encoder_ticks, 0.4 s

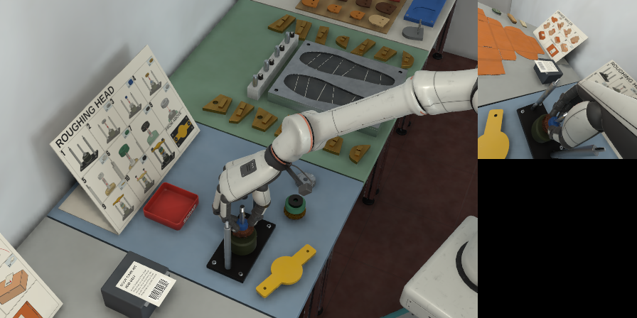R joints -25 14 114 37 27 -69, 556 315 108, -1 0 -100, 63 78 0, 18, tips 21 46 176, 34 85 178, 8 86 178, -14 57 88, -30 57 79. Torso joints 472. Base. Camera -92 1006 1350, 47 -49 -73, -72 -69 0
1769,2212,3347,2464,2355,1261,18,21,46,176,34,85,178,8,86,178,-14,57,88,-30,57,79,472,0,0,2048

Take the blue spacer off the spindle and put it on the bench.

1769,2171,3321,2358,2416,1344,4,22,57,173,32,80,176,8,78,176,-14,59,82,-30,58,75,473,0,0,2048
